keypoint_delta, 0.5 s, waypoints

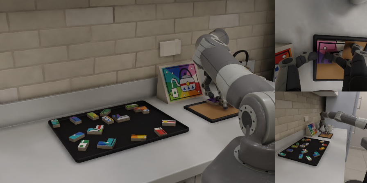R 357 537 1430, 2 100 -5, 50 -5 -86, 19, tips 0 -22 158, 30 100 175, 0 19 161, -30 100 175. Base. Camera 562, 0 33 94, 100 1 0

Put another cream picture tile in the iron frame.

R499500500497501503502500496t500498500i500500500m500502500r500500500 B500500500
